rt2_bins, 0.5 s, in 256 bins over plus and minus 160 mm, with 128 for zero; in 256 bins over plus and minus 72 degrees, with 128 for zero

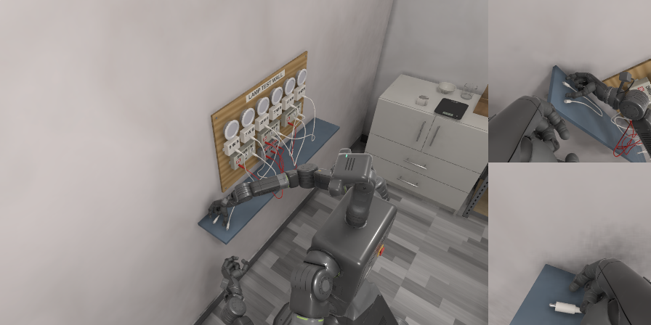R 589 64 895, -3 42 -90, 100 -1 -4, 46, tips 15 4 123, 16 87 125, 6 43 74, -10 40 66, -22 39 59. L 316 199 1009, 7 -100 -6, -94 -8 33, 9, tips 17 -30 106, 17 -64 108, 6 -43 74, -10 -40 66, -21 -38 59. Base. Camera -169 691 2149, 49 -55 -68, -78 -63 -5

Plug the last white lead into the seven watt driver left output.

0 134 129 119 128 124 146 191 129 141 115 129 112 115 128 128 128 128 128 128 128 128 128 128 128 128 128 128 128 232 128 128 128 128 128 128 128 128 128 128 128 128 128 128 128 128 128 128
